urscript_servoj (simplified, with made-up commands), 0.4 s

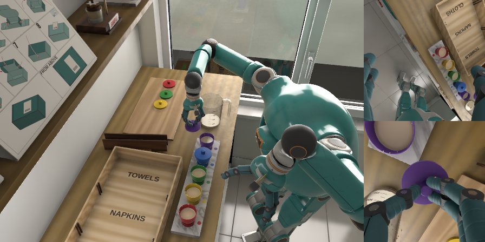R joints 78 87 -48 128 99 -93 64, 376 -276 119, 1 -1 -100, 100 -4 1, 7, tips 0 -13 144, 12 11 146, -12 12 146. L joints 124 93 -56 88 -68 111 -29, 440 367 438, 34 -17 -93, 40 -86 31, 126, tips 0 75 145, 12 -74 147, -12 -74 147. Torso joints 445. Base. Camera 722 814 1170, -19 -71 -67, -96 29 -3
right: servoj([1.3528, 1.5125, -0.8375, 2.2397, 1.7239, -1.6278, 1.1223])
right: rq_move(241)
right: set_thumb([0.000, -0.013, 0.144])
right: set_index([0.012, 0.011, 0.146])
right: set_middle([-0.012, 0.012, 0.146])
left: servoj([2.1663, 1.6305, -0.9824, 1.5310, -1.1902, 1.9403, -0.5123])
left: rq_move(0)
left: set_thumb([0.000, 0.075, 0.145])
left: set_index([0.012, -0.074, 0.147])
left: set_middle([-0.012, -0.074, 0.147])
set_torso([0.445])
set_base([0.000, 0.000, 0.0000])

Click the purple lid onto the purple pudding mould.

right: servoj([1.4592, 1.3741, -0.8403, 2.3846, 1.7757, -1.6840, 1.4171])
right: rq_move(255)
right: set_thumb([0.000, -0.005, 0.141])
right: set_index([0.012, 0.004, 0.144])
right: set_middle([-0.012, 0.004, 0.142])
left: servoj([2.1656, 1.6306, -0.9825, 1.5318, -1.1900, 1.9394, -0.5115])
set_base([0.000, 0.000, 0.0001])
